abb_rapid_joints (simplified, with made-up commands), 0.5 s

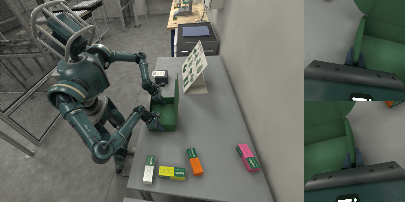R joints 58 42 -86 113 24 -73 78, 494 -139 913, 61 2 -79, 3 -100 0, 9. L joints 65 34 -93 108 30 -76 85, 494 109 905, 56 2 -83, 3 -100 -1, 9. Torso joints 476. Base. Camera 572 -685 1701, -16 70 -69, 99 11 -11
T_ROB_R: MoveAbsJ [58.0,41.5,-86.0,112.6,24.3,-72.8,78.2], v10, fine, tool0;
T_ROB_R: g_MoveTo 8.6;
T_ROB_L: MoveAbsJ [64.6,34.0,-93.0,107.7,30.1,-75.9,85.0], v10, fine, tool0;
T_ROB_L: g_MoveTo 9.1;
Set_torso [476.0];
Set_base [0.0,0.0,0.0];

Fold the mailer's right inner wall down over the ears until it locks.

T_ROB_R: MoveAbsJ [55.4,40.7,-86.9,108.1,21.5,-68.7,78.3], v50, fine, tool0;
T_ROB_R: g_MoveTo 8.2;
T_ROB_L: MoveAbsJ [64.5,33.7,-93.4,107.3,28.7,-75.7,85.3], v10, fine, tool0;
T_ROB_L: g_MoveTo 0.0;
Set_torso [475.0];
Set_base [0.0,0.1,0.0];
